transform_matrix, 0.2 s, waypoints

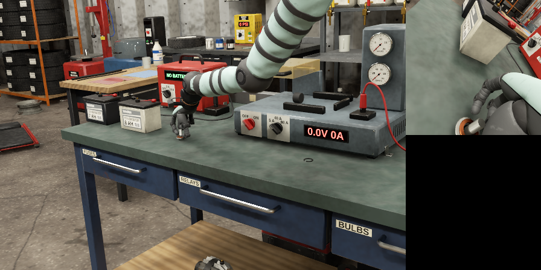R 665 -189 11, 0 0 -100, 92 -40 0, 21, tips 15 21 109, 23 71 110, 5 43 74, -11 40 66, -27 38 60. Base. Camera -471 922 475, 65 -70 -28, -74 -67 -6
matrix: 0.402 0.916 0.000 0.665 0.916 -0.402 -0.001 -0.189 0.000 0.001 -1.000 0.011; gripper: 0.021; thumb: 0.015 0.021 0.109; index: 0.023 0.071 0.110; middle: 0.005 0.043 0.074; ring: -0.011 0.040 0.066; little: -0.027 0.038 0.060
base: 0.000 0.000 0.000

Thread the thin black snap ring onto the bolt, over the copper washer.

matrix: 0.401 0.916 -0.003 0.665 0.916 -0.401 -0.002 -0.189 -0.004 -0.002 -1.000 0.031; gripper: 0.022; index: 0.022 0.070 0.110
